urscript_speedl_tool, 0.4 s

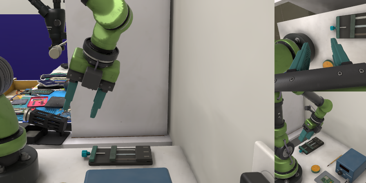R -122 189 640, -36 89 30, 93 33 13, 48. Camera 332, 0 24 97, 100 0 0

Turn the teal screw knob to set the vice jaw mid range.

speedl(in_tool([0.006, -0.010, -0.036, 0.00, 0.00, 0.01]), a=5)
rq_move(0)
